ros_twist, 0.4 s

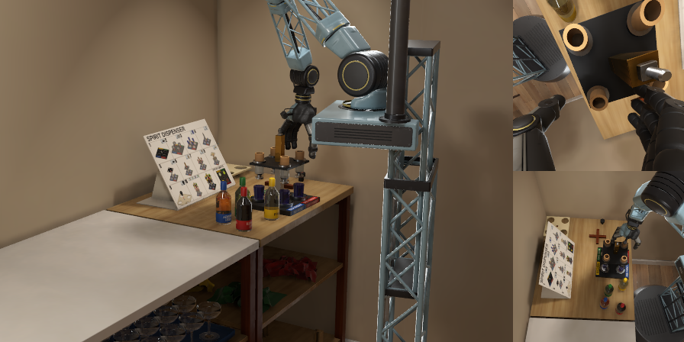R 353 -370 213, 5 -2 -100, 80 -59 5, 118, tips 0 -71 176, 30 69 178, 0 70 179, -30 69 179. Base. Camera -310 2367 827, 28 -93 -24, -96 -29 1

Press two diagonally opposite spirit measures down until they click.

twist: {linear: {x: 0.089, y: 0.041, z: 0.081}, angular: {x: 0.06, y: 0.01, z: -0.78}}
gripper: {position: 0.118}
thumb: {thumb_x: 0.000, thumb_y: 0.000, thumb_z: 0.000}
index: {index_x: 0.000, index_y: 0.000, index_z: 0.000}
middle: {middle_x: 0.000, middle_y: 0.000, middle_z: 0.000}
ring: {ring_x: 0.000, ring_y: 0.000, ring_z: 0.000}
cmd_vel: {linear: {x: 0.000, y: 0.000}, angular: {z: 0.000}}
